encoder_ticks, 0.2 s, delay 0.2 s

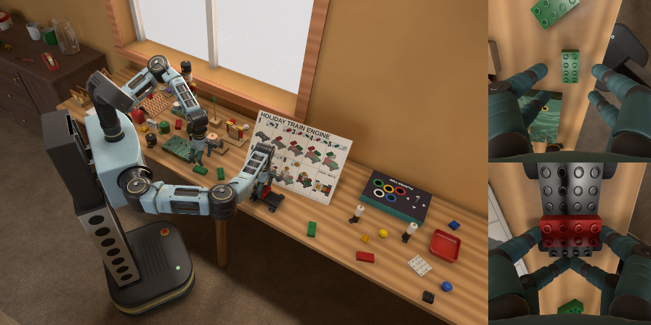R joints 94 39 -99 80 -86 85 10, 550 -218 55, -1 -2 -100, -86 -51 1, 56, tips 19 -35 130, 19 38 131, -19 5 124, -19 -5 124. L joints 117 21 -110 112 -70 73 -57, 370 19 99, 0 1 -100, -78 -63 -1, 48, tips 19 32 131, 19 -32 131, -19 -32 131, -19 32 131. Torso joints 563. Base. Camera 65 -981 1163, 32 61 -73, 90 -44 3
3123,2494,919,2958,1068,3016,2158,56,19,-35,130,19,38,131,-19,5,124,-19,-5,124,3374,2281,801,3326,1251,2878,1402,48,19,32,131,19,-32,131,-19,-32,131,-19,32,131,563,0,0,2048

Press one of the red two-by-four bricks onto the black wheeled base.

3099,2486,912,2942,1061,2994,2151,41,19,3,117,19,-18,103,-19,-15,110,-19,15,110,3371,2278,801,3317,1252,2879,1396,48,19,32,130,19,-32,131,-19,-32,131,-19,32,131,563,0,0,2048
